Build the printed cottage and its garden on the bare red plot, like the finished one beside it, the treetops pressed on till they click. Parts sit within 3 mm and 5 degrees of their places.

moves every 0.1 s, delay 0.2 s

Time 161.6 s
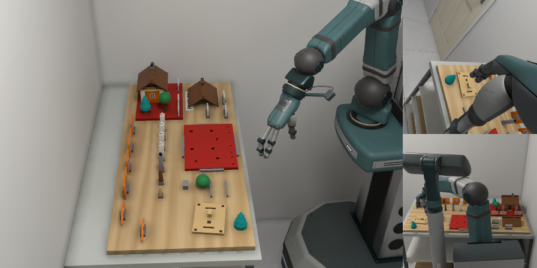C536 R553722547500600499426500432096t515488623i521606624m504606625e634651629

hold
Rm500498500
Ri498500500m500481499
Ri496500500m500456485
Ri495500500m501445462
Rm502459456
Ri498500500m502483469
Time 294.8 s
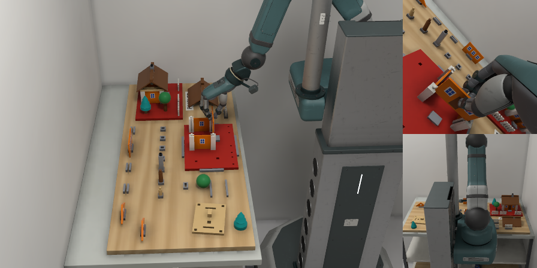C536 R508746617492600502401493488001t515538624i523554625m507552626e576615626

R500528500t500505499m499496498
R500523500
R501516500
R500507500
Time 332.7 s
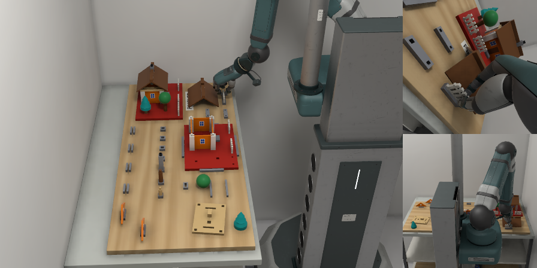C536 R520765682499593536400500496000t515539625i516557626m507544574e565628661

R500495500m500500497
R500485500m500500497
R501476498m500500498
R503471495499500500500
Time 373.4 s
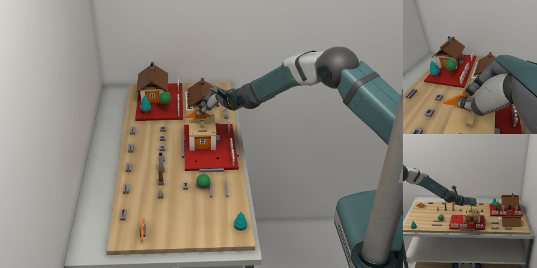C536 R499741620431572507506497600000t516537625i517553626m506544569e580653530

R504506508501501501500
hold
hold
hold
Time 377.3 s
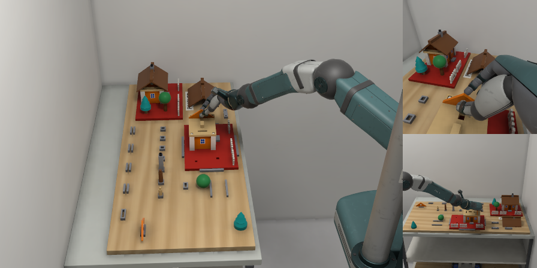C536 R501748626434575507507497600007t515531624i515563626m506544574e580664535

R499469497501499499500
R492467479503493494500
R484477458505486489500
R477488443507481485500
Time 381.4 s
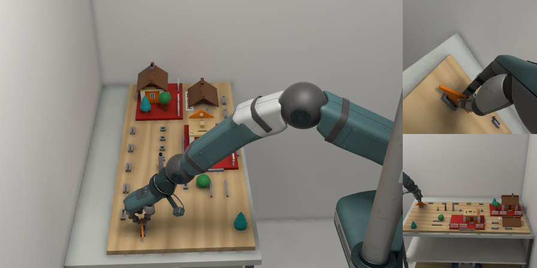C536 R459760514499597523400500496000t515538625i517554625m506544570e554652489

R491516505
R499513501
hold
hold
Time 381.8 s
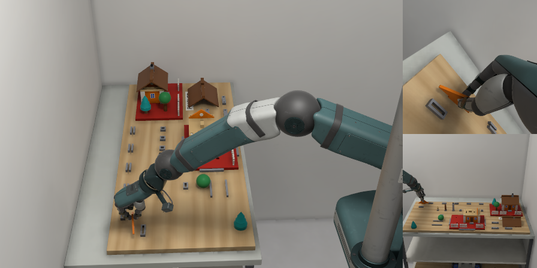C536 R452762517499597523400500497000t515538625i517554625m506544570e551659490

hold
hold
Rt501503499m500500499
R500501499501499500500
R500502499502497500500
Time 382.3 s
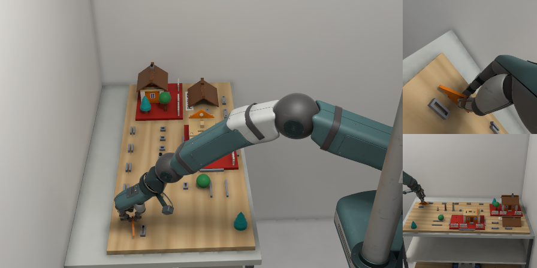C536 R452763517499597523400500497000t515538625i517554625m506544570e551660490

R500503499501498499500
R500503501498502499500
R499502502494508500500
R498501502491512501500
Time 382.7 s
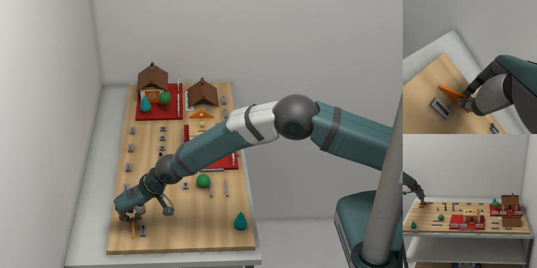C536 R452764517499597525400501495000t515538624i517554625m506544569e551661490

R498501502489515501500
R498501502489516501500
R498500503489516502500
R499500503489515502500
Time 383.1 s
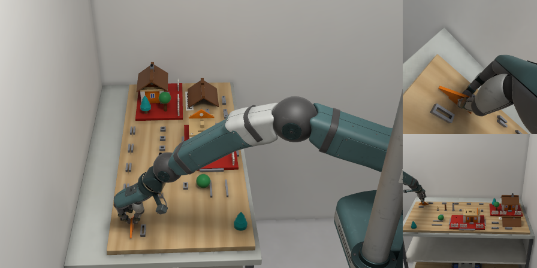C536 R451764517501599512401500512000t515538624i517554625m506544569e550663491

R499500503490515503500
R499500503490516504500
R500500503490516504500
R500500503490515505500
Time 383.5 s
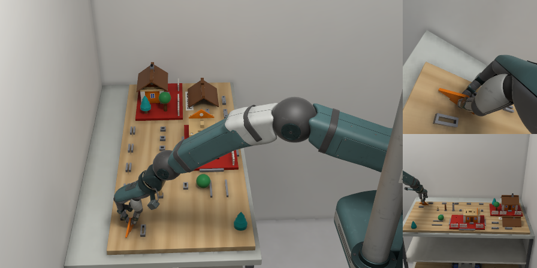C536 R450764518499600497406500533000t515538624i517554625m506544569e550664492

R500501503490515505500
R500501503490515506500
R500501503490515507500
R501501503490515507500
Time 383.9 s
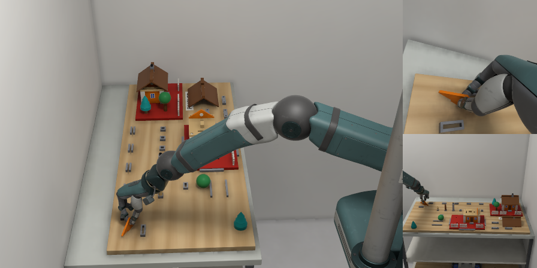C536 R450764518491598485414500551000t515538624i517554625m506544569e551663493

R501501503491514508500
R501502503491513509500
R502502502491513510500
R502502502491513510500
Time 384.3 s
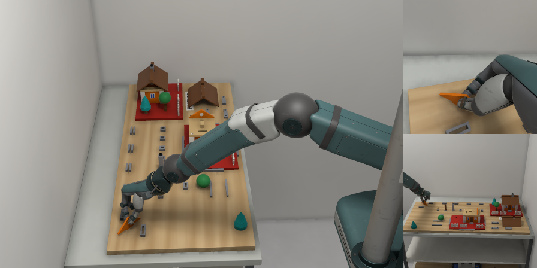C536 R450765519477594474426500568000t516538624i517554625m506544569e551662494

R502502502491512511500
R502502502491512512500
R502502502491511513500
R502502502492510514500
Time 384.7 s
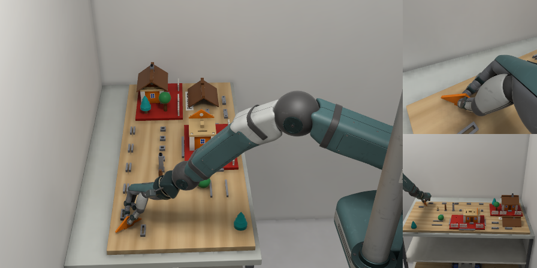C536 R449765519456584468441500581000t516538624i517554625m506544569e552661494

R502503501493508512500
R502503501494506510500
R501501501496504506500
hold
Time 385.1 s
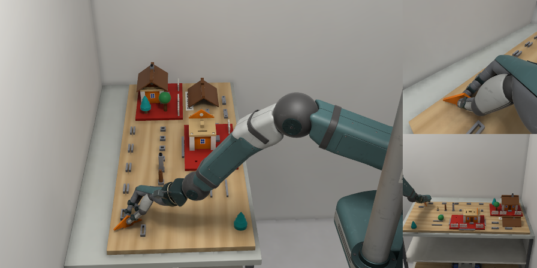C536 R449765520438571467453500588000t516538625i517554625m506544569e552663495

R500500500
hold
hold
R500476500
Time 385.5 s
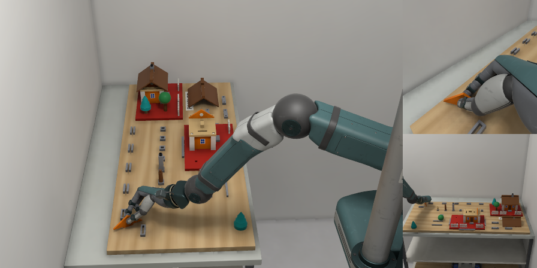C536 R449765520435568467455500589000t516538625i517554625m506544569e551664495

R501452501
R505439509501501500500
R512446518501503500500
R520464534501505499500
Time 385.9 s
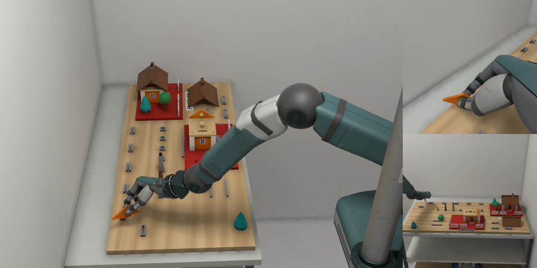C536 R450753521434568467455500589000t516538625i517554625m506544569e554657495

R528482546501507498500
R532494553501508498500
R533498554501509498500
R532499555501509498500
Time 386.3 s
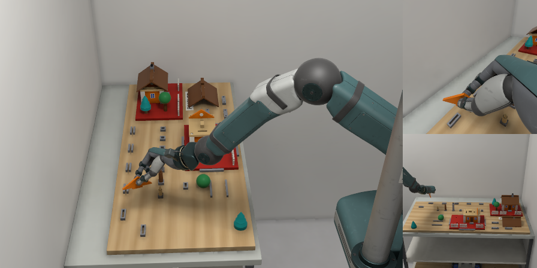C536 R459741535433569473462499593000t516538625i517554625m506544569e561643498

R533500555501509498500
R533500556501509498500
R534500556501509498500
R534499556501509498500
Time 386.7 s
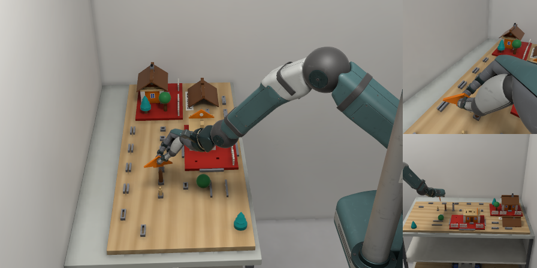C536 R472740558432571482474499597000t516538625i517554625m506544569e567641506

R534500556501509498500
R534500556501509498500
R534500556501508498500
R534500556501508498500
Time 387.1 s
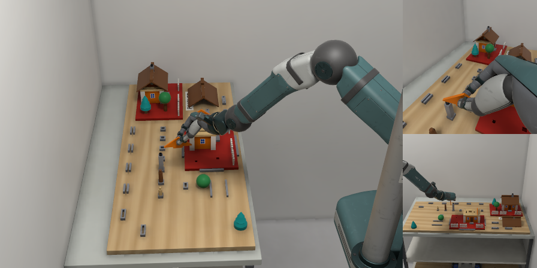C536 R485740580433573492486498599000t516538625i517554625m506544569e573642515

R532501554501508498500
R526509542501506499500
R518517528501504499500
R510514514
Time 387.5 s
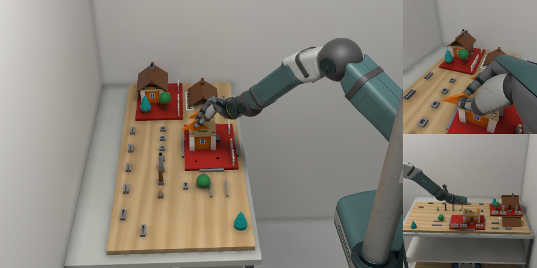C536 R498741602434575500497497600000t516538625i517554625m506544569e579645524

hold
R502500501
hold
R500501501499501500500
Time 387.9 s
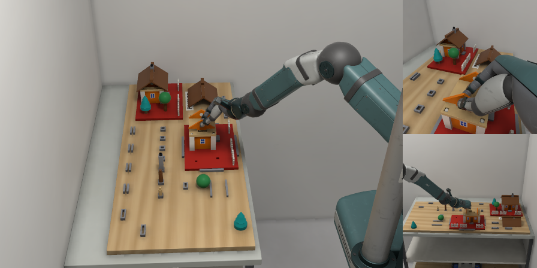C536 R501745607435576502500497600000t516538625i517554625m506544569e580649528

R502501500498502501500
R503502500498503502500
R503503500498502502500
R501504500
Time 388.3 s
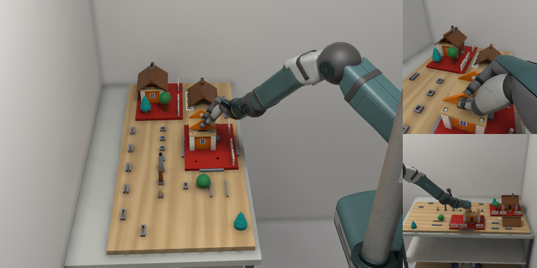C536 R502746607434575502502498600000t516538625i517554625m506544569e580649528

R500504500
R500503500
hold
hold
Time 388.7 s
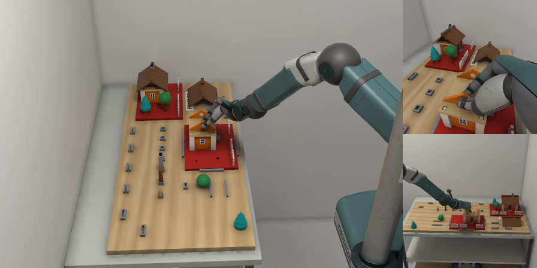C536 R502747607433574502503500600000t516538625i517554625m506544569e580650528

hold
R499502500
R498503500
R499503500
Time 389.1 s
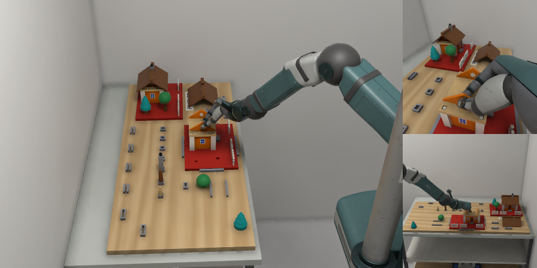C536 R502747607433574502503500600000t516538625i517554625m506544569e580650528

hold
hold
hold
Rt500503499i500498500
R500500500t500501500i500499500
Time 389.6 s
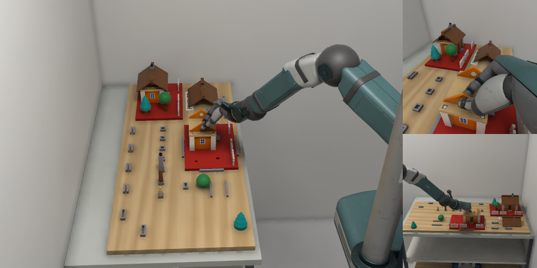C536 R502748607433574502503500600000t516538625i517554625m506544569e579651528

Rt500499500i500501500
Rt500496500i500503499
Rt500495500i500505500
Rt500491500i499510500m500500502
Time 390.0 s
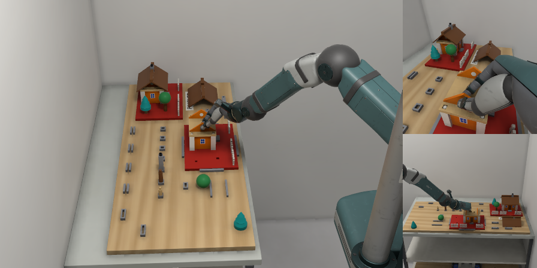C536 R502748607433574502503500600000t516537625i517555626m506544569e579651528

Rt500494500m500499503
Ri499506500m500499503
Rm500500502
Ri499505501m500500502
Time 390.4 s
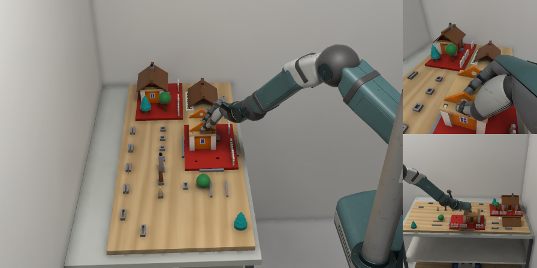C536 R502748607433574502503500600008t515529625i516562625m506543571e579651528

R500497501i498505501m500501502
R500483501
R498469498501499499500
R489468482503492493500i500501500
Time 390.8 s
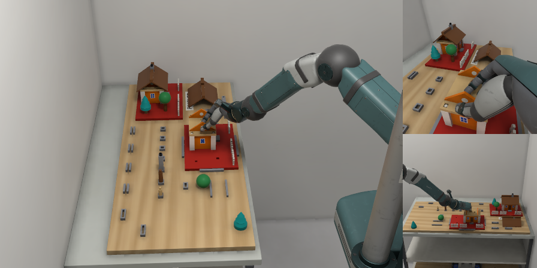C536 R501748607433574502503500600010t516529625i516564625m506543574e579651528

R479478464505483487500i500498500
R471489453507477482500
R468495449508474481500
R467497447509473481500
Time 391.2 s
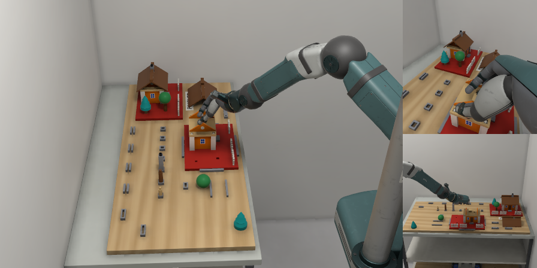C536 R499738603438578499495497600012t516528625i515567626m506544574e580642523

R467498446509473482500
R467499447509472483500
R467499447509472483500
R468499447509471484500
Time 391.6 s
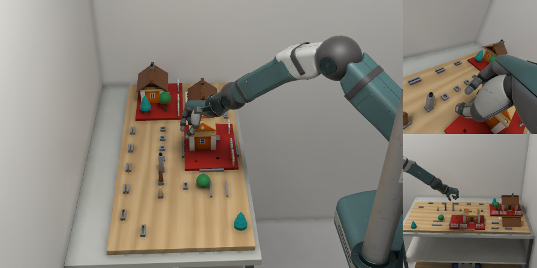C536 R486737580466593491454492589011t516528625i515566626m506544574e575639515

R470503448509472486500
R474518454508475488500
R479536463506480491500
R487552479503489495500
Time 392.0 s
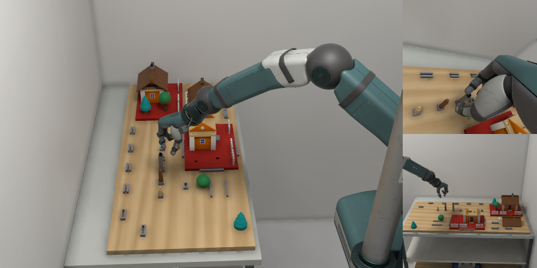C536 R474737559491599495422496562011t516528625i515566626m506544574e568640507

R494559491501496498500
R499552497
R500537499
R500518500
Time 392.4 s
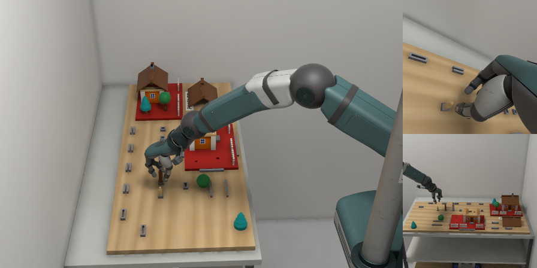C536 R469756550501600500411500546011t516528625i515566626m506544574e560653506

R501507500
hold
hold
Rt500505500i501493500
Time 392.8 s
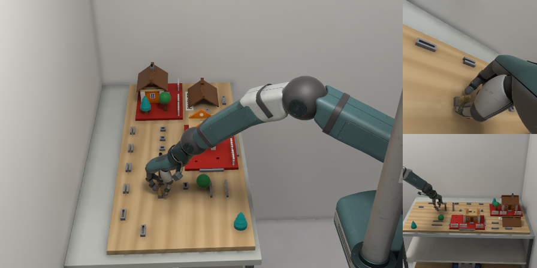C536 R469766550500600500411500547011t516528625i515566626m506544574e558659507

hold
Rt500505500i501492500
Rt500505500i501493500
Rt500505500i501493500
